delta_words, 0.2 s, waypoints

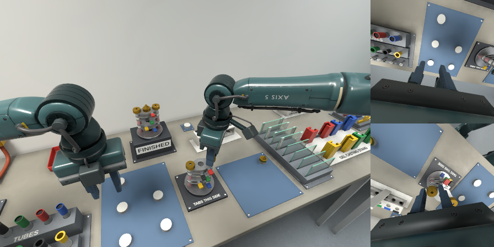R 77 383 347, 0 100 -1, -38 -1 -92, 31. L -173 348 221, 0 100 0, 94 0 35, 36. Base. Head 0 37. Camera 505, 0 60 80, 100 0 0

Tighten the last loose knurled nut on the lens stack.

R away 1 ccw 31 B500500500
